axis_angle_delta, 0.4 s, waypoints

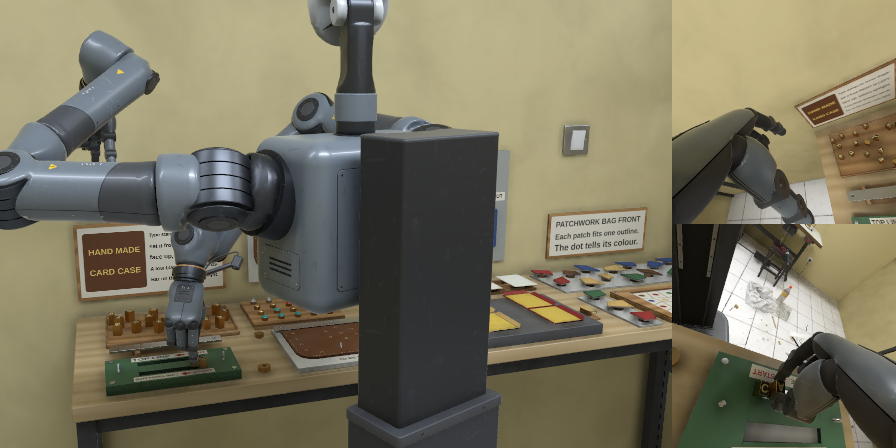R 398 116 52, 14 -5 -99, -75 65 -14, 4, tips 16 32 123, 25 60 125, 6 45 63, -14 43 56. L 570 207 414, 0 0 -100, -100 0 0, 71, tips 17 13 122, 29 -105 124, 6 -44 75, -13 -40 67. Base. Camera -787 705 578, 77 -61 -21, -62 -78 0

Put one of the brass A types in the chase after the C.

right position: -0.1 -0.1 -0.5; rotation: -0.08 -0.73 -0.68 0.3; gripper: 0.0; thumb: 0.2 0.9 -0.2; index: -0.1 -0.9 -0.3; middle: 0.0 0.0 0.0; ring: 0.0 0.0 0.0
left position: 0.0 0.0 0.0; gripper: 7.1; thumb: 0.0 0.0 0.0; index: 0.0 0.0 0.0; middle: 0.0 0.0 0.0; ring: 0.0 0.0 0.0
base: 0.0 0.0 0.0
